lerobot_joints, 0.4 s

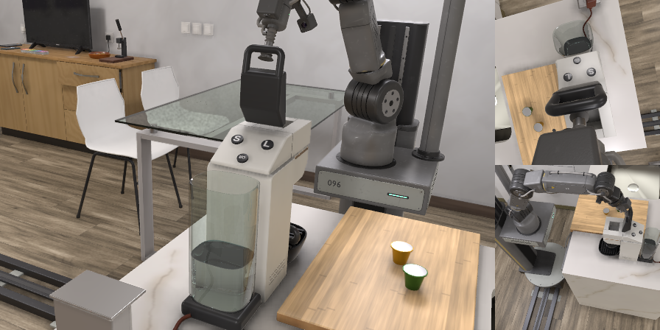R joints 28 23 31 68 -12 62 0, 656 -70 383, 50 -1 -87, -1 -100 0, 40. Torso joints 523. Camera 1377 226 489, -86 -38 -34, -42 91 4
{"j1.pos": 28.5, "j2.pos": 23.4, "j3.pos": 30.7, "j4.pos": 68.1, "j5.pos": -11.9, "j6.pos": 61.6, "j7.pos": 0.5, "grip.pos": 100, "t1.pos": 523.1}

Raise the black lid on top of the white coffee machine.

{"j1.pos": 27.9, "j2.pos": 17.5, "j3.pos": 29.9, "j4.pos": 77.4, "j5.pos": -10.7, "j6.pos": 59.9, "j7.pos": 7.8, "grip.pos": 100, "t1.pos": 523.1}
